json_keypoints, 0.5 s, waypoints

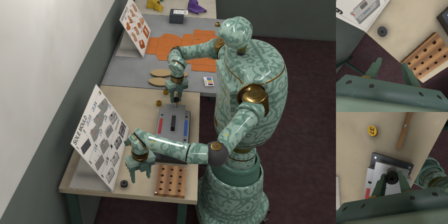R 340 -155 114, 0 0 -100, -95 -31 0, 31. L 559 357 103, -1 0 -100, -95 -32 1, 56. Base. Camera 623 1417 1262, -12 -78 -61, -99 13 4
{"right": {"points": [339.5, -155.1, 234.4, 364.4, -147.3, 114.5, 315.5, -163.0, 114.3]}, "left": {"points": [560.1, 357.7, 222.9, 523.2, 345.5, 103.2, 595.0, 369.5, 102.5]}, "base": [0.0, 0.0, 0.000]}

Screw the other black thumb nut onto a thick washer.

{"right": {"points": [339.7, -155.2, 234.5, 349.6, -152.1, 114.6, 330.6, -158.2, 114.5]}, "left": {"points": [606.3, 323.7, 192.1, 589.1, 289.3, 72.3, 623.0, 357.1, 71.9]}, "base": [0.3, 0.0, 0.000]}
